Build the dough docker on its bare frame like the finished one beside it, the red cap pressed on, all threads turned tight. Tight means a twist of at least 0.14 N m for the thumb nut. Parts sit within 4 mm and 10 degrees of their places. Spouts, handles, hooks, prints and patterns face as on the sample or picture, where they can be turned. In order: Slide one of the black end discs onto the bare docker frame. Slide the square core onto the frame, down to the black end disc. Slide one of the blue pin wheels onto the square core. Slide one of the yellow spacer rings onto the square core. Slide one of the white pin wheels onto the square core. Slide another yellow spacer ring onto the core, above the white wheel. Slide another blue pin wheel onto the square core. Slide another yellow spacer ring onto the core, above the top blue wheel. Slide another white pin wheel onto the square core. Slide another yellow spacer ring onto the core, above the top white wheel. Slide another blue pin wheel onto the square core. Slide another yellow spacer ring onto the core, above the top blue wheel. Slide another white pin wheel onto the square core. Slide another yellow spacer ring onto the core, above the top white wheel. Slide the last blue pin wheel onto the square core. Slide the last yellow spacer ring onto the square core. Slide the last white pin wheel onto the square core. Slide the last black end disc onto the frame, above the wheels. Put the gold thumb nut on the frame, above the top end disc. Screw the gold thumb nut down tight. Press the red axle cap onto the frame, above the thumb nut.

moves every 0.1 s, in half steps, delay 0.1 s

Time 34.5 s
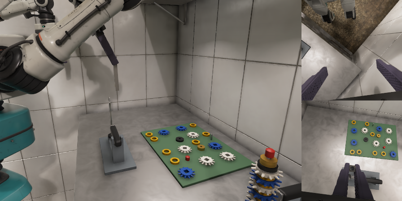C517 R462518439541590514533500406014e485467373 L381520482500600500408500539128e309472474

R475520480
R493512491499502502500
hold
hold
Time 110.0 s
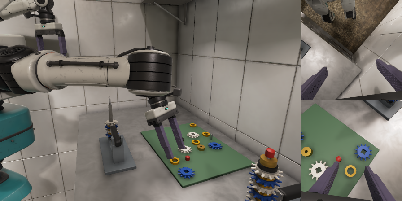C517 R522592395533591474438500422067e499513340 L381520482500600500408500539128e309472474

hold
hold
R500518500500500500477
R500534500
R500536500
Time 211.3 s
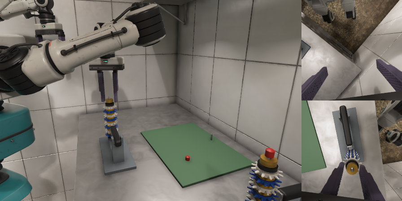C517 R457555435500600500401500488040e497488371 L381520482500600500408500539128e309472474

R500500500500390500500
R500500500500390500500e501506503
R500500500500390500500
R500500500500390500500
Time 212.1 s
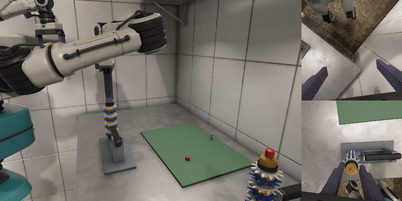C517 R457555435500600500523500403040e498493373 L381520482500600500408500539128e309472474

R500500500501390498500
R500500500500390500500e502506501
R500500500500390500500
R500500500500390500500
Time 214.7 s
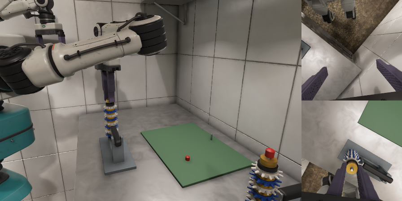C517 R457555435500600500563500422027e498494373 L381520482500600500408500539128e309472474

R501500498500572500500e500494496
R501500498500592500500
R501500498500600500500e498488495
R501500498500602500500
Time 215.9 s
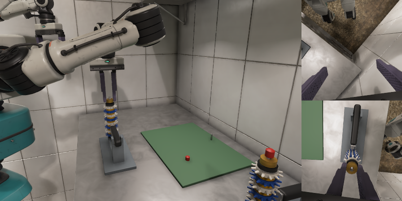C517 R457555436500600501402500480027e497488372 L381520482500600500408500539128e309472474

R501500496500534500500
R501500496498534499500
R501502496497534501500
R501502496497544501500
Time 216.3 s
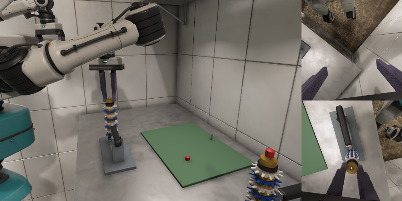C517 R457555436500600501400500510027e497488371 L381520482500600500408500539128e309472474

R501502496498570499500e496488499
R500502496500592500500
R500500496500600500500
R501500496499602502500e494486498
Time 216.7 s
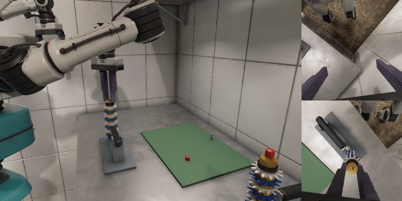C517 R457556436500600501418500557027e496486371 L381520482500600500408500539128e309472474

R501500498499602502500
R499500497500592500500
R499500497500566500500
R501500498499542502500
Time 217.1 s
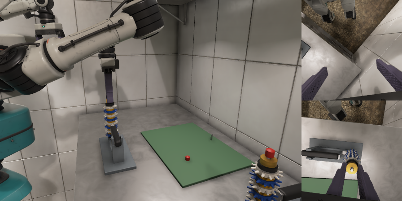C517 R457556435500600500479500598027e495484371 L381520482500600500408500539128e309472474

R501500498499534502500e494490498
R501500498500534500500
R499500497500534500500
R501500498500544500500
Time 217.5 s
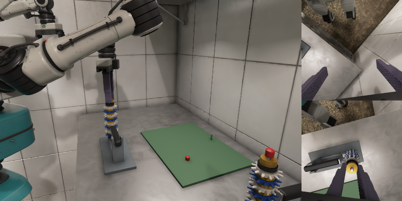C517 R457556435500600500509500600027e495482370 L381520482500600500408500539128e309472474

R501500498500570500500
R500500500500576500500
R500500500500544500500
R500500500500514500500
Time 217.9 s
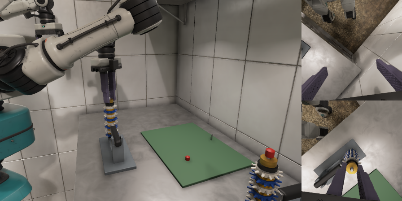C517 R457556435500600500553500585027e494481370 L381520482500600500408500539128e309472474

hold
hold
R500500500500498500513
hold
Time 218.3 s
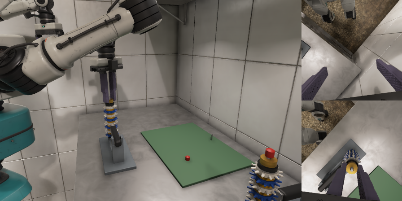C517 R457556435500600500558500581027e494481370 L381520482500600500408500539128e309472474

hold
hold
hold
hold
R500500500500484500500e498496499
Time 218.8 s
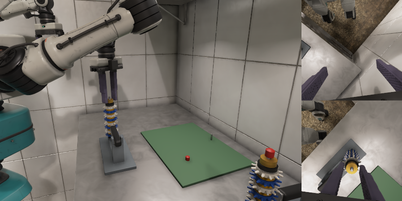C517 R457556435500600500557500582040e494481370 L381520482500600500408500539128e309472474

R500500500500440500500
R500500500500404500500
R500500500500392500500e506514502
R500500500500390500500
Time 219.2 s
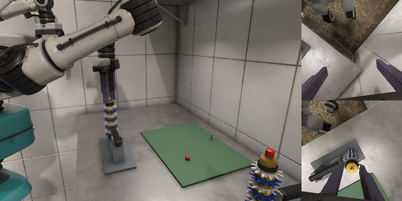C517 R457556435500600500520500598040e495483371 L381520482500600500408500539128e309472474

R500500500500390500500
R500500500500390500500e504510501
R500500500500390500500
R500500500500388500500
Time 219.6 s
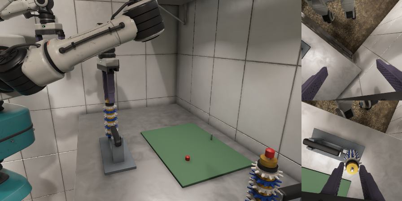C517 R457556435500600500440500580040e496486371 L381520482500600500408500539128e309472474

R500500500500390500500e503510503
R500500500500390500500
R500500500500390500500
R500500500500390500500e503508503
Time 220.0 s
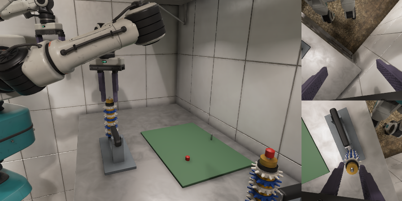C517 R457556435500600500400500508040e497488371 L381520482500600500408500539128e309472474

R500500500501390498500
R500500500501390498500
R500500500500390500500e502508501
R500500500500390500500
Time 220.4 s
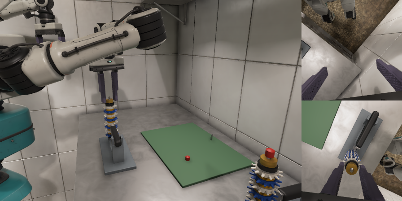C517 R457556435500600500428500431040e498491372 L381520482500600500408500539128e309472474

R500500500500388500500
R501500498500388500500e502506501
R500500500500390500500
R500500500500390500500
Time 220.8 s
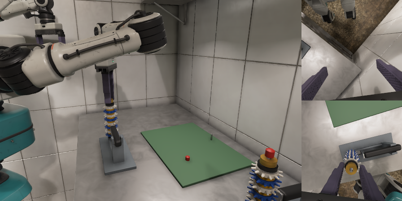C517 R457556435500600500505500400040e498493373 L381520482500600500408500539128e309472474

R500500500500390500500
R502500501500390500500e502506501
R500500500500390500500
R500500500500390500500
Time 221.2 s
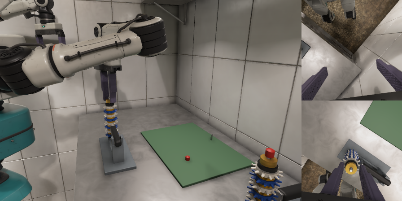C517 R457556435500600500578500437040e499495373 L381520482500600500408500539128e309472474

R500502500500390500500e503508499
R500500500500408500500
R500498500500450500500
R500500500
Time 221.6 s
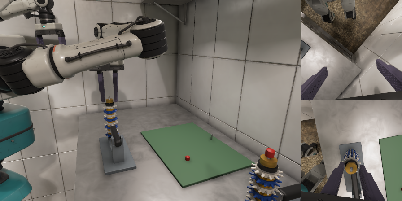C517 R457556435500600500599500511040e499496374 L381520482500600500408500539128e309472474

hold
hold
R500500500500500500483
hold
hold
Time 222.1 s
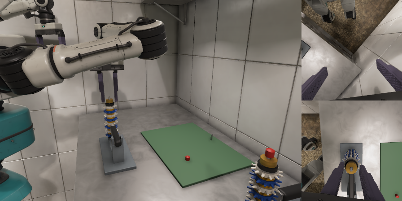C517 R457556435500600500598500518040e499497374 L381520482500600500408500539128e309472474

hold
hold
hold
R500500500500518500500
R500500500500558500500
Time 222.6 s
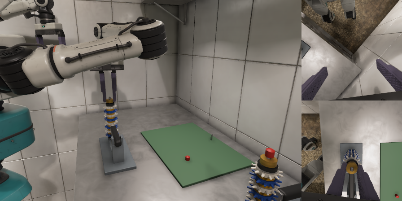C517 R457556435500600500598500518027e499497374 L381520482500600500408500539128e309472474

R500500500500588500500e499490497
R500500500500600500500
R500500500500602500500
R500500500500602500500e498488495
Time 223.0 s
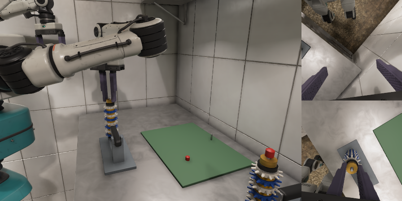C517 R457556435500600500592500460027e499495374 L381520482500600500408500539128e309472474

R500500500500604500500
R501500498501604498500
R501500498501602498500
R501500498500602500500e498490495
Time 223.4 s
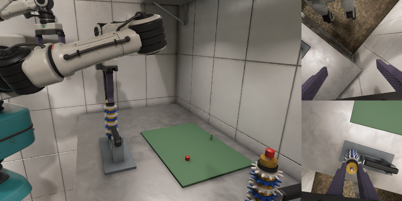C517 R457556435500600500536500407027e498494373 L381520482500600500408500539128e309472474

R501500498500602500500
R501500496500602500500
R501502496500602500500e498490495
R501502496500602500500
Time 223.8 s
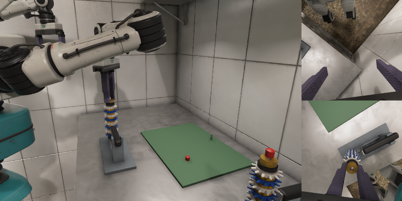C517 R457556436500600500460500408027e498492373 L381520482500600500408500539128e309472474

R501502496498602499500
R501502496498604499500e496488499
R501502496498604499500
R501500496498602499500
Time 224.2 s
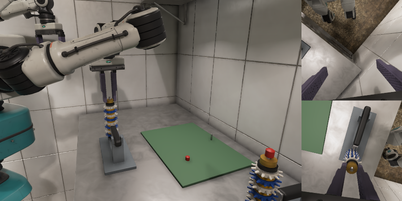C517 R457556436500600501407500463027e497490372 L381520482500600500408500539128e309472474

R501500496500602500500e497488497
R501500496500602500500
R500502496499602502500
R500502496499602502500e495488496
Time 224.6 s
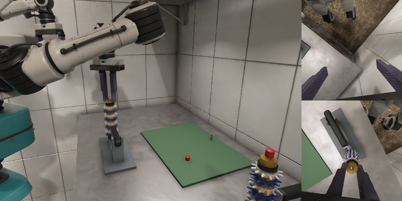C517 R457556436500600501408500540027e497487371 L381520482500600500408500539128e309472474

R501500496499602502500
R501500496499602502500
R499500497500604500500e494486498
R499500497498604499500
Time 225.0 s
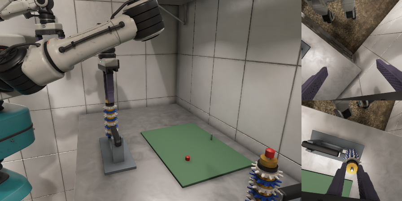C517 R457556436500600501454499589027e496485371 L381520482500600500408500539128e309472474

R499500497500602500500
R501500498500602500500e493484495
R501500498499586502500
R500500500500546500500
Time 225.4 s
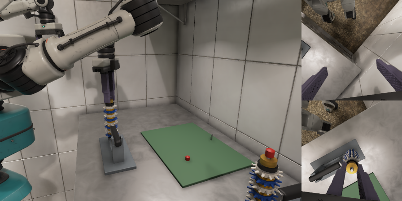C517 R457556435500600500540500592027e494482370 L381520482500600500408500539128e309472474

hold
hold
R500500500500500500513
hold
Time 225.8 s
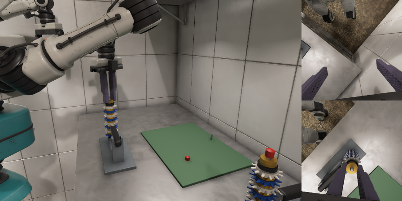C517 R457556435500600500558500582027e494481370 L381520482500600500408500539128e309472474

hold
hold
R500500500500496500500
R500500500500462500500
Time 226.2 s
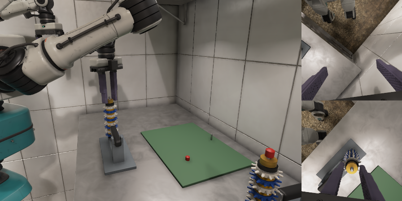C517 R457556435500600500557500582040e494481370 L381520482500600500408500539128e309472474

R500500500500418500500e504508501
R500500500500396500500
R500500500500390500500
R500500500500390500500e506514502
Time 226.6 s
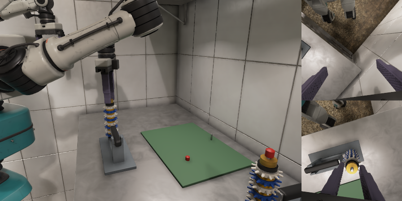C517 R457556435500600501499499600040e495483370 L381520482500600500408500539128e309472474

R500500500500390500500
R500500500500390500500
R500502500498390499500e505512504
R500500500500390500500
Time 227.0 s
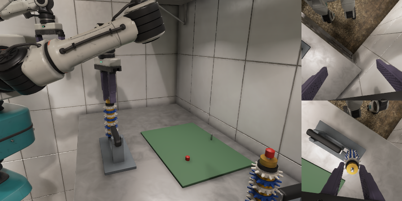C517 R457556435500600500425500566040e496487371 L381520482500600500408500539128e309472474

R500500500500390500500e504510501
R501500498500390500500
R500500500500388500500e501506503
R500500500500388500500
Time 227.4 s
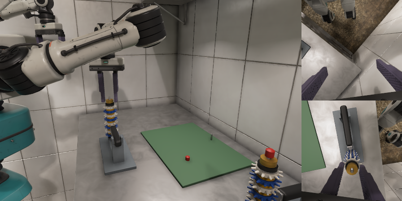C517 R457556435499600500401499487040e497489371 L381520482500600500408500539128e309472474

R500500500501390498500
R502500501501390498500e503508503
R500500500500390500500
R500500500500390500500
